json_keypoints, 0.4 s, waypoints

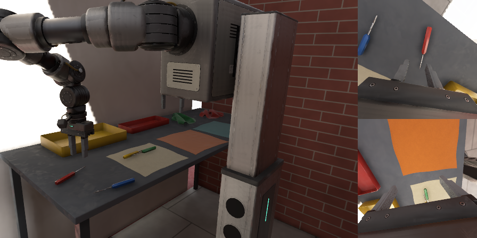R 429 -221 183, 0 0 -100, -100 0 0, 110. L 420 292 89, 0 -1 -100, 95 30 -1, 43. Base. Camera -392 718 448, 62 -75 -25, -76 -64 4
{"right": {"points": [428.2, -221.6, 302.5, 493.5, -221.5, 182.7, 363.5, -221.3, 182.3]}, "left": {"points": [420.7, 293.2, 208.6, 450.3, 301.8, 88.4, 390.4, 282.7, 88.7]}, "base": [0.0, 0.0, 0.000]}

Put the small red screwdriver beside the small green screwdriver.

{"right": {"points": [428.1, -221.6, 302.6, 493.5, -221.6, 182.8, 363.5, -221.4, 182.4]}, "left": {"points": [421.4, 345.4, 182.9, 450.9, 356.0, 62.8, 391.9, 334.3, 62.9]}}
